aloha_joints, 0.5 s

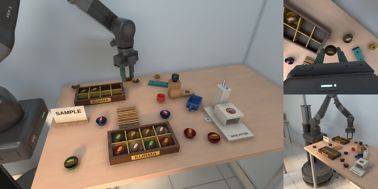R joints -27 45 87 0 48 -100, 540 174 879, 0 0 -100, 79 61 0, 40. Torso joints 464. Base. Camera 475 -540 1286, 15 80 -58, 98 -20 -2
[-0.476, 0.791, 1.514, -0.005, 0.831, -1.746, 0.37, 0.464, 0.000, 0.000, 0.000]

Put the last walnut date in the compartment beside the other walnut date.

[-0.602, 0.673, 1.789, 0.004, 0.676, -1.976, 0.35, 0.464, 0.000, 0.000, 0.000]
